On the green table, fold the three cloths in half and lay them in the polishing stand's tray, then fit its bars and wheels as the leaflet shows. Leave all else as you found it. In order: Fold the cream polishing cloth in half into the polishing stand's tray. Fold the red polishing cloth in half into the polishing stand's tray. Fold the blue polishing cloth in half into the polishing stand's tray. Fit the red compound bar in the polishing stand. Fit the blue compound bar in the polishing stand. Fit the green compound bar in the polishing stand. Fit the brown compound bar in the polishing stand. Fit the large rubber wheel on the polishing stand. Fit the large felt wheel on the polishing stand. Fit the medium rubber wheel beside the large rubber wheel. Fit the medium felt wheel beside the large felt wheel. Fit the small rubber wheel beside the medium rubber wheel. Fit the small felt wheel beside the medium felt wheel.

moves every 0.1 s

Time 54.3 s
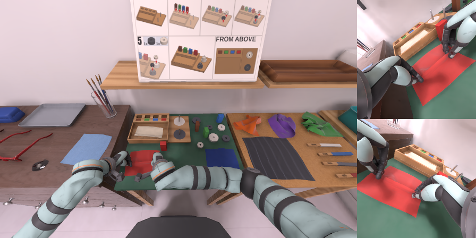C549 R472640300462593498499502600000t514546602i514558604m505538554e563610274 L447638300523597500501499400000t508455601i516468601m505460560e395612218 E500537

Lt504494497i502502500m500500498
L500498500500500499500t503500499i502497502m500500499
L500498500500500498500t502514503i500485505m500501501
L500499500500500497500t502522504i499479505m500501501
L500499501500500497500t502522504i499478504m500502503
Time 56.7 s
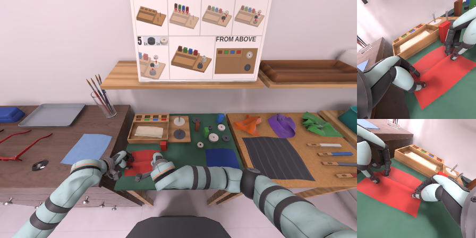C549 R472640300462593498499502600000t514546602i514558604m505538554e563610274 L447640302532595500501499400010t513477605i513444606m505463563e395612216 E500537

L501503499
L501502499
L501501500t499501500
hold
hold
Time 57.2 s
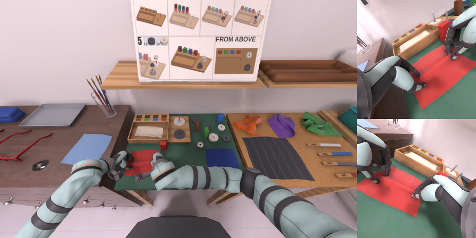C549 R472640300462593498499502600000t514546602i514558604m505538554e563610275 L447640302531595500501500400011t513477605i513445606m505463563e395612217 E500537

hold
Lt499495500i500506500
L501500499
Li501507500
L501500499t500494500i501509499
L501499498t500495500i500504499
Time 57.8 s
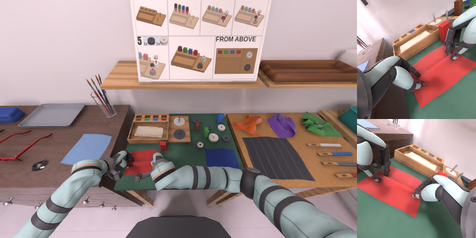C549 R472640300462593498499502600000t514546602i514558604m505538554e563610274 L447640302531595501501500400005t512473605i513448607m505463563e395612216 E500537

R501498499 Lt500495500i500503499
Lt500494499
Lt500494500
Lt500494500
L500500500t500495500
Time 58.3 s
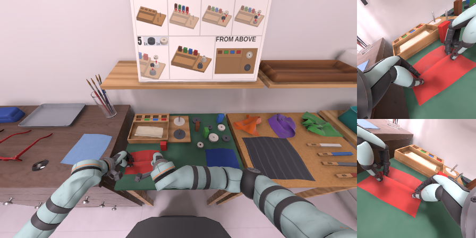C549 R472640300462593498499502600000t514546602i514558604m505538554e563610274 L447640302531595500501500400000t512467605i513451606m505463563e395612216 E500537

Lt500492499
L501500500t500493498i501505499
Lt501488495i502510496m500500497
L501499500t501482493i503517494
hold
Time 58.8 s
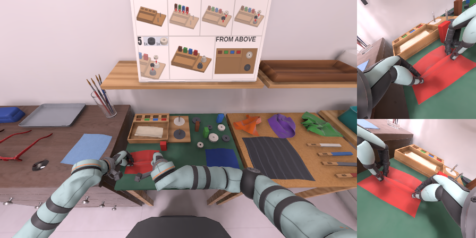C549 R472640300462593498499502600000t514546602i514558604m505538554e563610275 L447640302531595500501500400000t513465605i514452605m505463561e395612216 E500537

Lm500500497
hold
Lm500500497
L501500499t501484494i502513495m500500497
Lt500488496i501509497
Lt500487496i501511497m500500498
Lt501485495i502512496m500500498
Lt501484495i502514495m500500498
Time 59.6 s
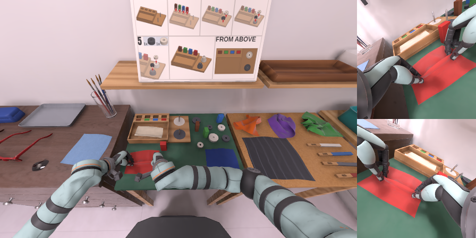C549 R472640300462593498499502600000t514546602i514558604m505538554e563610274 L447640302531595501501500400000t513465606i513453606m505463555e395612216 E500537

Lt501482494i503515494
Lt501481493i503516494m500499498
R501497499t505530480i505468485 L500498499t502479492i504519492
R501493499t503525485i503474489 L500494499t501478492
R501490499t503521488i503477492 L501490500t501481493i502517493
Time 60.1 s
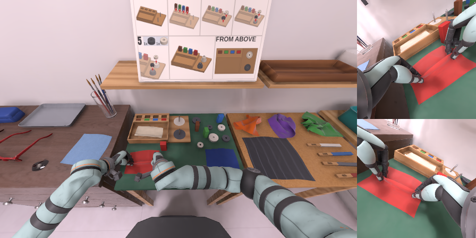C549 R473639300462593498499502600000t514547602i514558605m505539554e563610274 L447639302531595500501500400000t513464606i513453606m505462553e395612216 E500537

R501489499501500500500t502518490i502479493m500499499 L501488499t501486496i502512496
R501488498t500516491i499481494 L501487499t501488496i502511496
R500487498501499500500t500515493i500483495 L501486499m500500501
R500486499t501514493i501484495 L501486499
R501485500e499496505 L501485500
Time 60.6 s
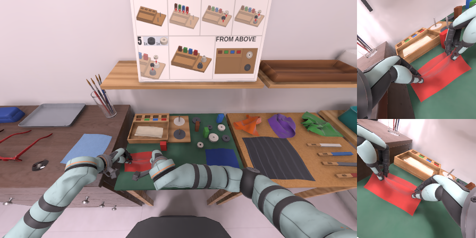C549 R472633300462593499499500600000t514546603i513558605m505538553e562609275 L447633302531595501501500400000t513464606i513452606m505462553e393610219 E500537

R501485500t501513494i501485496 L501484500499499500500
R501485500 L501484500
R501484500 L501485500
R501484500t502513494i502486496 L501485499
R501485500 L501485500
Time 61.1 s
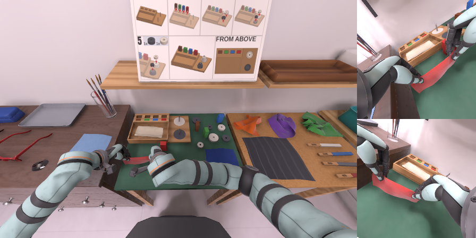C549 R473626300462593499498500600000t513545603i512557605m505538553e561608276 L447626302531595500502499400000t513465606i514452606m505462553e390608223 E500537

R501486500 L501485501
R501486500 L501486501
R500487500e497496504 L501487500
R500488500 L501488500
R501489500501500500500 L501489500
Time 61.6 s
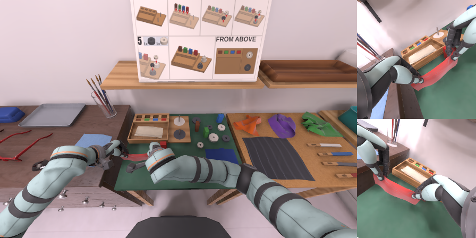C549 R473619301462593499499500600000t513545603i513557605m505538553e558607277 L447619303531595500502499400000t513465606i514452606m505462553e388605228 E500537

R501492500 L500491500
R501495500
hold
hold
hold
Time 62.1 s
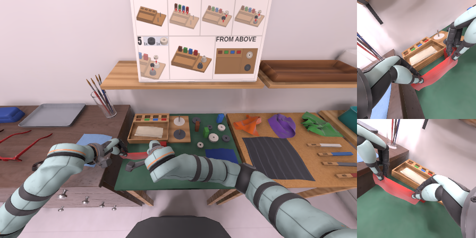C549 R473617301463593500498500600000t513545603i513557605m505538553e558607277 L447617303531595500502499400000t513465606i514452606m505462553e387603229 E500537

hold
hold
hold
R500496503 L501496503e503502505
R500494508 L501494508
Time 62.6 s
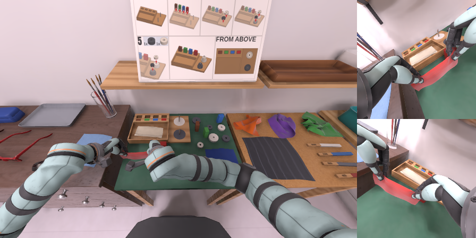C549 R472616302462593500498500600000t513545603i513557605m505538553e558606278 L447616304531595500502499400000t513465606i514452606m505462553e387604230 E500537

R500493510 L500493510
R501494510 L500494511
R501495511 L500495511
R500495512 L500495512
R500496512 L501495512
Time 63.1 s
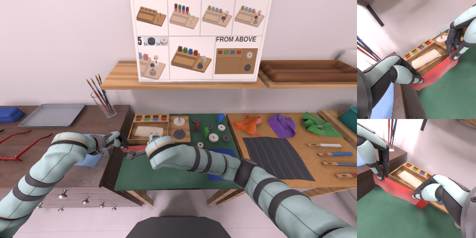C549 R472614308463593499498500600000t513545603i513557605m505538553e557604280 L447614310531595500502499400000t513465606i514452606m505462553e388603237 E500537

R501496513 L501496512
R501497513e503492508 L501498513501500500500
R501499513 L500499514
R501501514 L500501513
R501503513 L501503513
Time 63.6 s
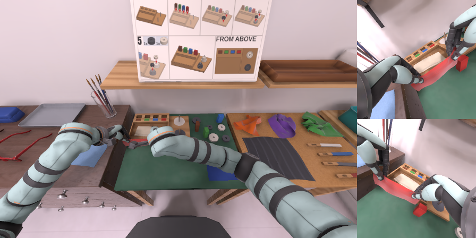C549 R472614316463593499498500600000t513545603i513557605m505538553e558600284 L446614318531595500502499400000t513465606i514452606m505462553e389602242 E500537

R501506513 L501506513
R501509514 L501508513
R502509514 L501509514
R502508513 L502508514e511507508
R502508513 L502508514
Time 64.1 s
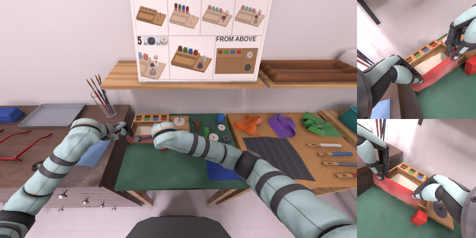C549 R472619324463593499498500600000t513545603i513557605m505538553e559598285 L447619326531595500502499400000t513465606i514452606m505462553e394605246 E500537

R502507514 L502507514
R502507514 L502507514
R503507514 L502507514
R503507514 L502506514
R502506514 L503506514
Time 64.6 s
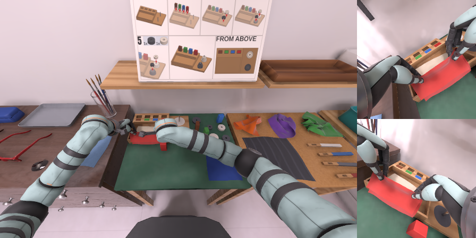C549 R473624333463593499498500600000t513545603i513557605m505538553e560597286 L447624335531595500502500400000t513465606i514452606m505462553e398606251 E500537

R502506513e500494505 L503506513
R502506513e499494504 L502506513
R502506513e498496503 L501506513
R502506512e497496502 L502506512
R502506512 L502506512
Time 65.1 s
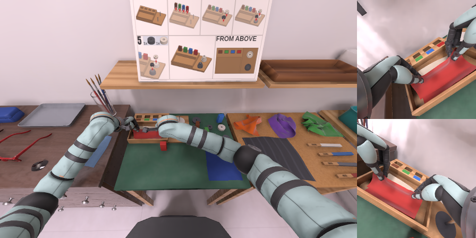C549 R473628340463593499498500600000t513545603i513557605m505538553e559595288 L448628342531595500502499400000t513465606i514452606m505462553e402607255 E500537

R502504512 L501504512
R501504511 L501504511
R501504510 L501503510
R501503510 L501502510
R501502510 L501503510
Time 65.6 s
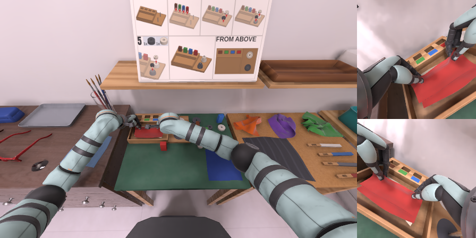C549 R473632347463593499498500600000t513545603i513557605m505538553e557593289 L448631349531595500502500400000t513465606i514452606m505462553e405606260 E500537

R501502509 L501502509
R501502508 L501501508
L500500504
hold
R501498499
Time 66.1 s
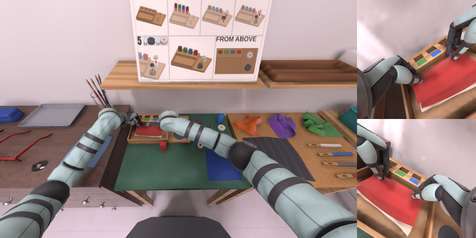C549 R473633351462593500498500600000t513545603i513557605m505538553e555592289 L448633353531595500502500400000t513465606i514452606m505462553e406606262 E500537

L501498499
Rt502512494 Li502511497
R501498500t501504498i502489498m500500501 Lt500493498i501506498m500501502
R501498501t500489501i501495499m500500504 Lt500504499i500498499m500501504
R501498501t500483501i500499500m500499505 Lt500512499i499492499m500500506
R501498501t499478501m500499507 Lt500514498i499491499m500501506
